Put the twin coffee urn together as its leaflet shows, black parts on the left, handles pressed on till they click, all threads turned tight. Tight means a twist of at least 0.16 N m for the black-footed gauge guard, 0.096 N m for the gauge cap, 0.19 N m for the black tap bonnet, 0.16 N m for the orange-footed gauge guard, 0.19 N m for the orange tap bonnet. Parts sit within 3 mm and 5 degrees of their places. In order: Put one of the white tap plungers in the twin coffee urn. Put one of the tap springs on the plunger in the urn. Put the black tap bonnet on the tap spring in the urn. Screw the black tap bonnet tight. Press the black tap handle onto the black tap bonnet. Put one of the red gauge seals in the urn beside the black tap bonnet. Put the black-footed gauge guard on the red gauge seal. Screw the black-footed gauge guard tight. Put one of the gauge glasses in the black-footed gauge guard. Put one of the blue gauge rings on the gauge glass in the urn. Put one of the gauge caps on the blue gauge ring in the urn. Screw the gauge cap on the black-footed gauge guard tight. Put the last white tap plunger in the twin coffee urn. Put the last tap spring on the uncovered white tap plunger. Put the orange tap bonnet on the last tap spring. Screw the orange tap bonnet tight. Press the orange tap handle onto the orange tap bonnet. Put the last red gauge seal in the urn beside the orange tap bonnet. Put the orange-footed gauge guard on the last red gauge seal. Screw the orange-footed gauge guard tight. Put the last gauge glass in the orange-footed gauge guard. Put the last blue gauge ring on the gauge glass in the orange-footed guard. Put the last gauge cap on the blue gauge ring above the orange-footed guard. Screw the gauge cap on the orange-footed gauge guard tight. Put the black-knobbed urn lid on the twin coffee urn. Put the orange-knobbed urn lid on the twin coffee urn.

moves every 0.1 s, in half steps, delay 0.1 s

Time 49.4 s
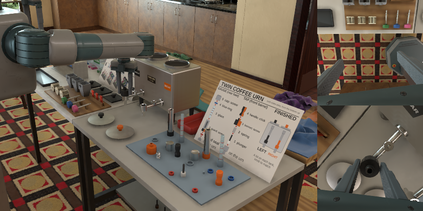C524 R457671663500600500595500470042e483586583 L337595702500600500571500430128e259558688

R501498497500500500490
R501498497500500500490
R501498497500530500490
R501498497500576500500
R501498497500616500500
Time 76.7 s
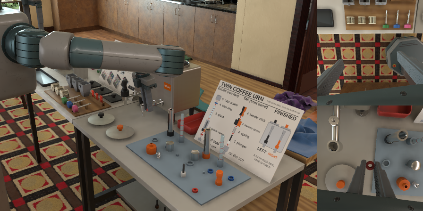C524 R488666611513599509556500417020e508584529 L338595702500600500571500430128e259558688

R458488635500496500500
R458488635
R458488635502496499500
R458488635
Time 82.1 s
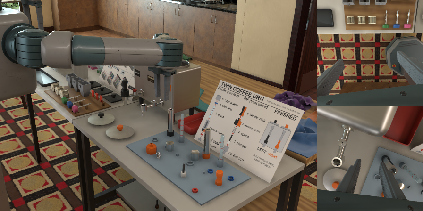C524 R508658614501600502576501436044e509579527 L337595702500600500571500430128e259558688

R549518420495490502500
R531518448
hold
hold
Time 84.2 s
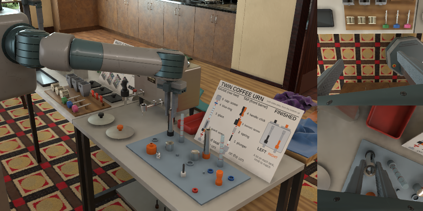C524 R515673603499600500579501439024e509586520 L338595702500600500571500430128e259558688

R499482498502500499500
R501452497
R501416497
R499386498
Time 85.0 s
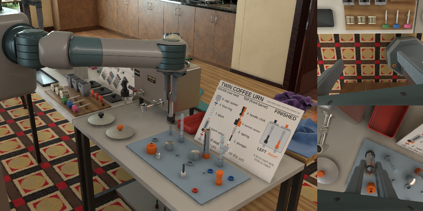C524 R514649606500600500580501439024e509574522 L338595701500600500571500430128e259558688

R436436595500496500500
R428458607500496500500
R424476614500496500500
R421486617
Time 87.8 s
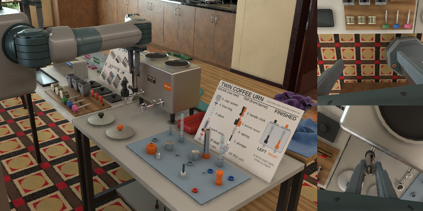C524 R469646673500600500584500446025e481574588 L337595702500600500571500430128e259558688

hold
hold
R499500498501548502500
R499500498501594502500
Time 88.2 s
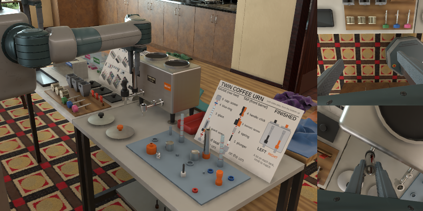C524 R469646673500600500581500442024e480574588 L337595702500600500571500430128e259558688

R499500498501630502500
R499500498501644502500
R499500498501648502500
R499500498501648502500
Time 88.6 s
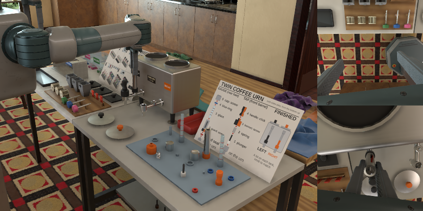C524 R469647673500600500527500404024e480574588 L337595702500600500571500430128e259558688

R499500498501648502500
R499500498503648501500
R499500498503648501500
R499500498503646501500
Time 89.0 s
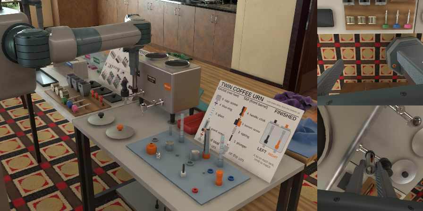C524 R469647673500600500436500423024e480574588 L337595702500600500571500430128e259558688

R501500497503648501500
R501500497503648501500
R501500497503648501500
R501500497503648501500
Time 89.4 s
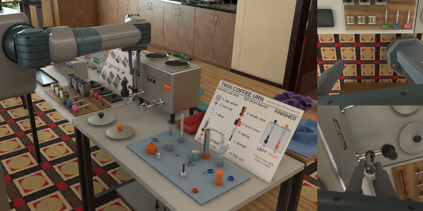C524 R469647673500600500400500497024e480574588 L337595702500600500571500430128e259558688

R501500497503648501500
R501500497503648501500
R501500497503648501500
R501500497503648501500
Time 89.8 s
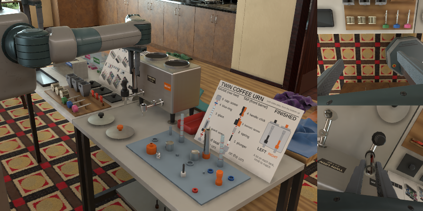C524 R469647673500600500432500574024e480575588 L337595702500600500571500430128e259558688

R499500498501648502500
R498500496501648502500
R498500496501648502500
R498500496501648502500
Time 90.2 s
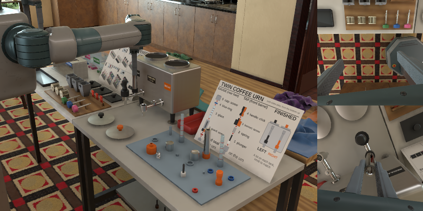C524 R469647673500600500512500599024e480575588 L337595702500600500571500430128e259558688

R498500496501642502500
R498500496501604502500
R498500496500554500511
R499500498500480500500
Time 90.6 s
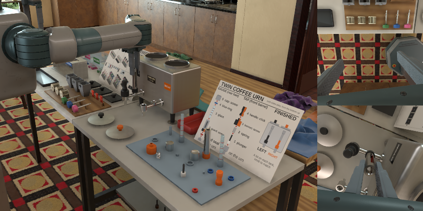C524 R469647673500600500569500573035e481575588 L337595702500600500571500430128e259558688

R499498498502418499500
R501498497502376499500
R501498497502360499500
R501498497500354500500
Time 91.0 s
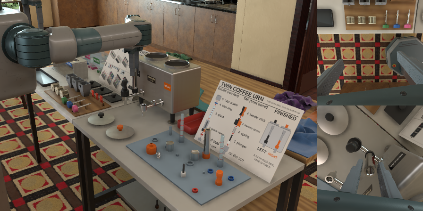C524 R469647673500600501519499598035e481575588 L337595702500600500571500430128e259558688

R499498498500352500500
R498498496500352500500
R498498496502352499500
R500496496502352499500
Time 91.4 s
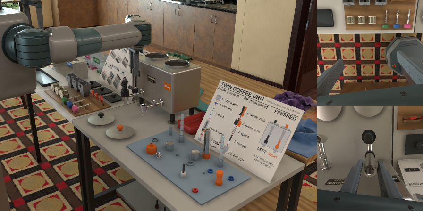C524 R469647673500600500438500579035e480575588 L337595702500600500571500430128e259558688

R500496496502352499500
R501498497502352499500
R499498498502354499500
R499498498500354500500
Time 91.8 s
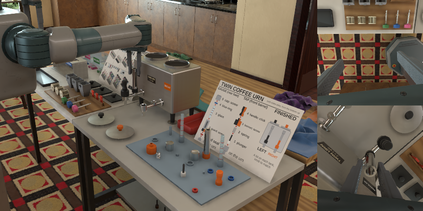C524 R469647673500600501400500505035e481575588 L337595702500600500571500430128e259558688

R500498496499352498500
R500498496500352500500
R500498496502352499500
R501498497502352499500
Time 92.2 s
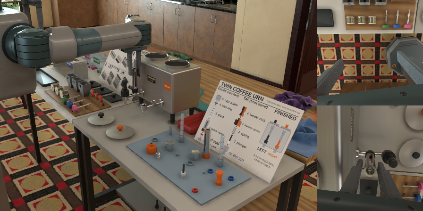C524 R469647673500600500424500436035e480575588 L337595702500600500571500430128e259558688

R499498498502352499500
R499498498500352500500
R498498496499352498500
R498498496501352497500
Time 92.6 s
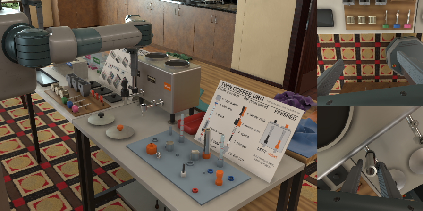C524 R469647673499600500499500400035e481575588 L337595702500600500571500430128e259558688

R500498496502354499500
R500498496500356500500
R500498496500392500500
R499498498500436500500
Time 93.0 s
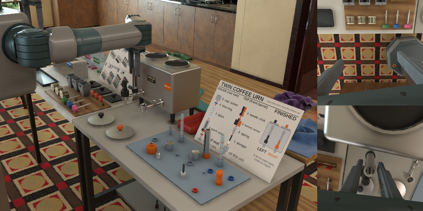C524 R469647673499600501573501432035e481575588 L337595702500600500571500430128e259558688

hold
hold
hold
R500498496
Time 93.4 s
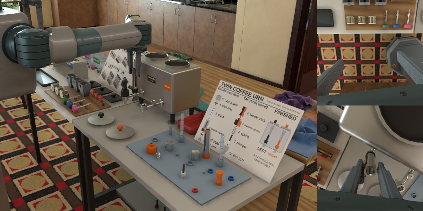C524 R469647673499600500585501447035e480575588 L337595702500600500571500430128e259558688

R500498496500500500465
hold
hold
hold
R498498496500518500500
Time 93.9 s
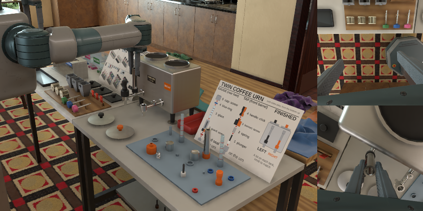C524 R469647673500600500585501447025e480575588 L337595702500600500571500430128e259558688

R498498496500562500500
R498498496500606500500
R498498496501634502500
R498498496501644502500
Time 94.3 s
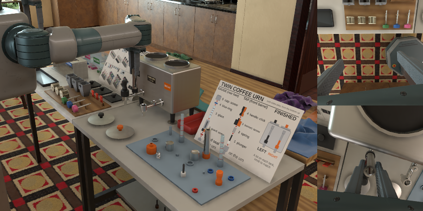C524 R469647673500600500559500419025e480575588 L338595702500600500571500430128e259558688

R498498496501646502500
R499498498501646502500
R499498498501648502500
R499498498501648502500
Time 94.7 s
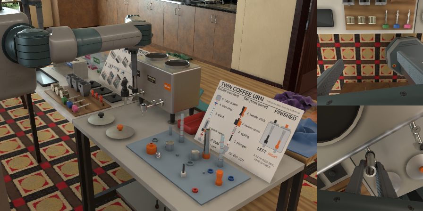C524 R469647673500600500479500402025e480575588 L338595702500600500571500430128e259558688

R499498498501648502500
R499498498501648502500
R499498498501648502500
R499498498501648502500e496496506
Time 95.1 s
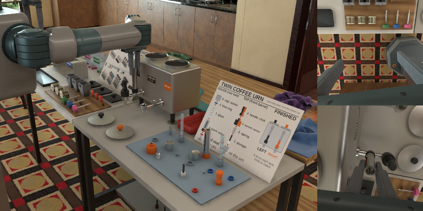C524 R469647673500600500412500452025e480575588 L337595702500600500571500430128e259558688

R499498498501648502500 Le503496501
R499498498501648502500
R499498498501648502500
R499498498501648502500
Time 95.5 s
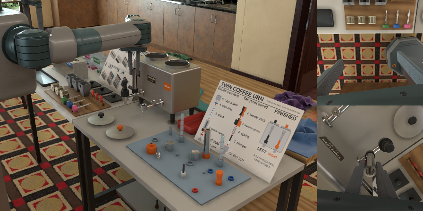C524 R469647673500600500406500535025e480574588 L337595702500600500571500430128e259558688

R499498498501648502500
R499498498501648502500
R499498498501648502500
R499498498501648502500
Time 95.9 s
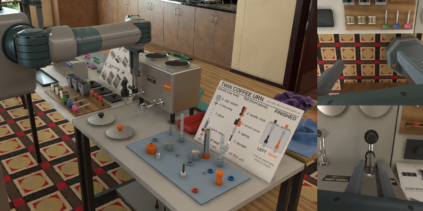C524 R469647673500600500465500594025e480573588 L337595702500600500571500430128e259558688

R499498498501648502500
R501498497501648502500e497510503
R501496497501634502500
R501496497501590502500
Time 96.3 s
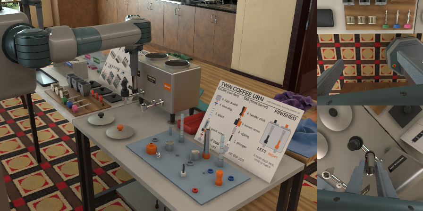C524 R469647673500600500548500588025e480574588 L337595702500600500571500430128e259558688

R499496498503532501510
R499496498503460501500
R500498496500404500500
R500500496500370500500
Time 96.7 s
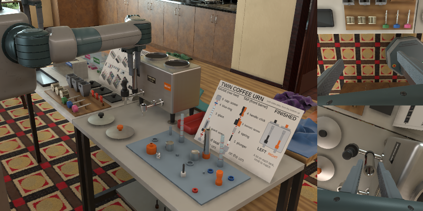C524 R469647673500600501564500577035e481574588 L337595702500600500571500430128e259558688

R498498496500358500500
R498498496502354499500
R498498496502352499500
R500498496502352499500
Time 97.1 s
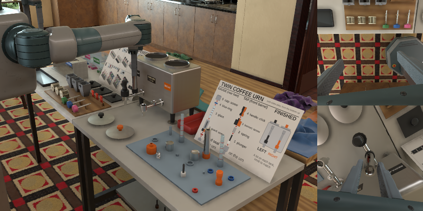C524 R469647673499600500491500600035e480574588 L337595702500600500571500430128e259558688

R500498496502352499500
R501498497502352499500
R501498497502352499500
R499498498499352498500
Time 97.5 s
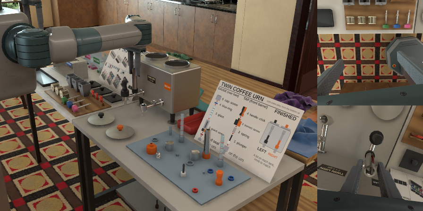C524 R469647673499600501419499559035e481575588 L337595702500600500571500430128e259558688

R498498496499352498500
R498498496500352500500
R500498496502352499500
R500498496502354499500
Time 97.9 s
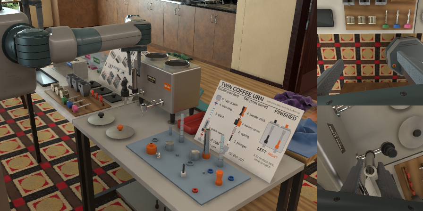C524 R469647673500600500406500467035e480575588 L337595702500600500571500430128e259558688

R501498497502354499500
R501498497500352500500
R499498498500352500500
R498498496500352500500
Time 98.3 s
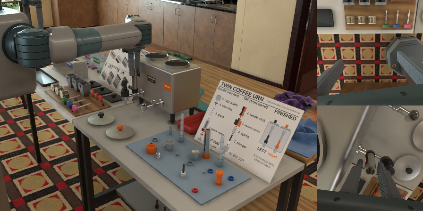C524 R469647673500600501463500407035e481575588 L337595702500600500571500430128e259558688

R498498496502352499500
R500498496501352497500
R500498496501352497500
R500498496501364497500
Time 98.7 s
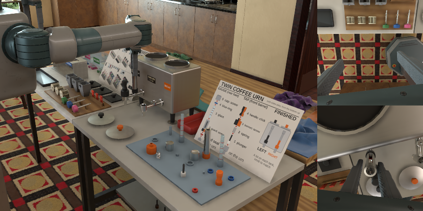C524 R469647673500600501546501411035e481575588 L337595702500600500571500430128e259558688

R499498498500404500500
hold
hold
R500498496
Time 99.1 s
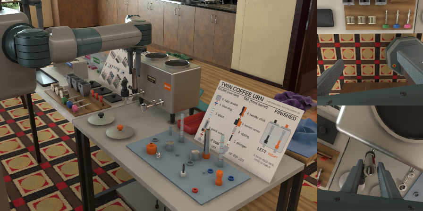C524 R469647673500600501583501445035e481575588 L337595702500600500571500430128e259558688

hold
R500498496500500500465
hold
hold
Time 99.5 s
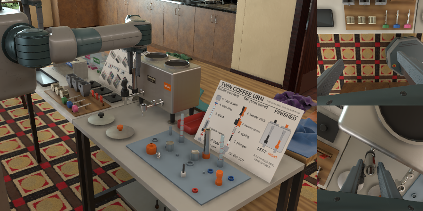C524 R469647673499600500584501446030e481575588 L337595702500600500571500430128e259558688

hold
hold
R499498498500530500500
R499498498500576500500
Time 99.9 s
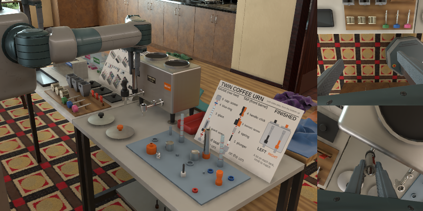C524 R469647673500600500583500444025e480575588 L337595702500600500571500430128e259558688

R499498498500616500500
R499498498501638502500
R501498497501644502500
R499498498501646502500
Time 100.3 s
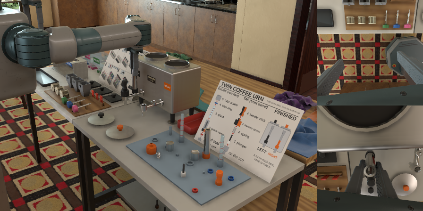C524 R469647673500600500535500406025e480575588 L338595702500600500571500430128e259558688

R498498496501648502500
R499498498501648502500
R499498498501648502500
R499498498501648502500
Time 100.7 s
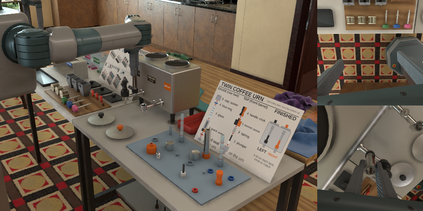C524 R469648673500600500443500418025e480575588 L337595702500600500571500430128e259558688

R499498498501648502500
R499498498501648502500
R499498498501648502500
R499498498501648502500
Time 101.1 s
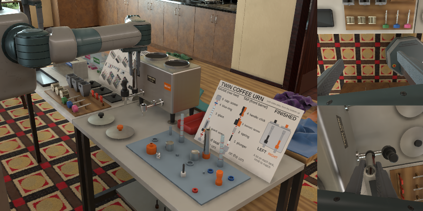C524 R469648673500600500401500489025e480575588 L337595702500600500571500430128e259558688

R499498498501648502500
R499498498501648502500
R499498498501648502500
R499498498501648502500
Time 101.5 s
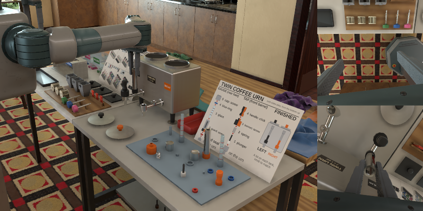C524 R469648673500600500420500559025e480575588 L337595702500600500571500430128e259558688

R499498498501648502500
R499496498501648502500e497494503
R499496498501648502500
R499496498501648502500
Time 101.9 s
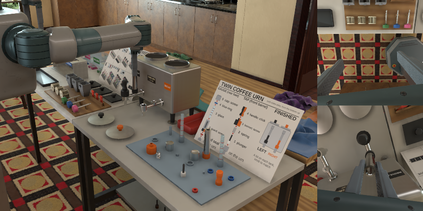C524 R469648673500600500492500600025e480575588 L337595702500600500571500430128e259558688

R499496498501648502500
R499496498501622502500
R499496498503576501500
R499496498503510501510
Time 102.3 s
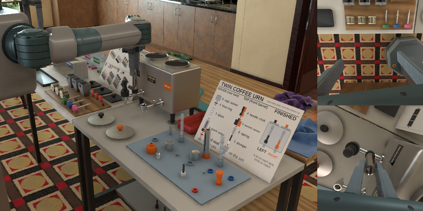C524 R469648673500600500565500576025e480574588 L338595702500600500571500430128e259558688

R499496498503442501500
R500498496500392500500
R500498496500366500500
R500498496502358499500
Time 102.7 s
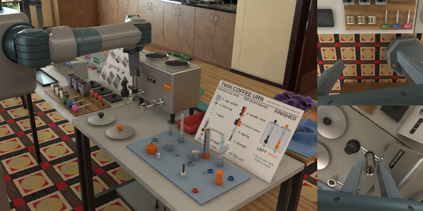C524 R469648673500600500537500593035e480574588 L337595702500600500571500430128e259558688

R500498496502356499500
R500498496502354499500
R500498496502354499500
R499498498502354499500
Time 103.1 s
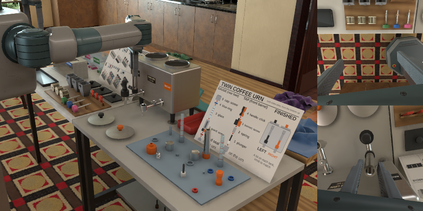C524 R469648673499600501456499590035e481575588 L337595702500600500571500430128e259558688

R499498498502356499500
R499498498499356498500
R500498496499354498500
R500498496501354497500
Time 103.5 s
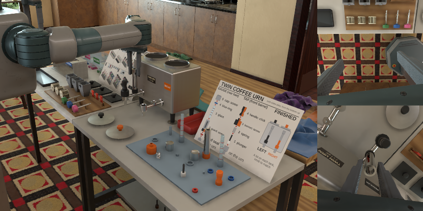C524 R469648673500600500404500527035e481575588 L337595702500600500571500430128e259558688

R500498496502354499500
R501498497502356499500
R501498497500356500500
R498498496500354500500
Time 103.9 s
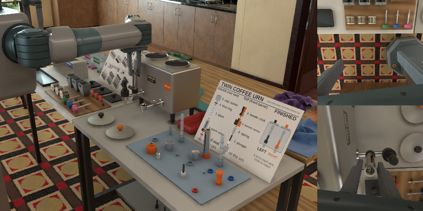C524 R469648673500600501416500446035e481575588 L337595702500600500571500430128e259558688

R498498496500354500500
R498498496500354500500
R500498496502354499500
R501498497502354499500
